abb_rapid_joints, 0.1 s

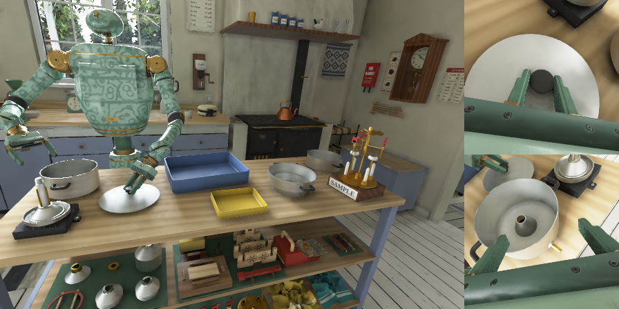R joints 13 47 -30 104 89 -48 152, 457 -201 145, 46 65 -61, 83 -56 2, 110. L joints 27 21 -29 64 78 -47 141, 565 171 42, 53 -54 -65, -72 -70 -1, 35. Torso joints 436. Base. Camera 1451 429 529, -92 17 -35, 16 99 5
T_ROB_R: MoveAbsJ [13.2,47.4,-29.9,103.5,88.7,-48.3,151.9], vmax, fine, tool0;
T_ROB_R: g_MoveTo 110.0;
T_ROB_L: MoveAbsJ [26.9,21.0,-28.7,64.4,78.3,-46.6,140.7], vmax, fine, tool0;
T_ROB_L: g_MoveTo 35.0;
Set_torso [435.7];
Set_base [0.0,0.0,0.0];

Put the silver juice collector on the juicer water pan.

T_ROB_R: MoveAbsJ [16.8,45.9,-31.5,100.4,89.4,-51.1,152.6], vmax, fine, tool0;
T_ROB_R: g_MoveTo 70.0;
T_ROB_L: MoveAbsJ [26.8,21.7,-28.8,66.6,77.4,-47.7,143.4], vmax, fine, tool0;
T_ROB_L: g_MoveTo 25.0;
Set_base [0.0,-0.2,0.0];
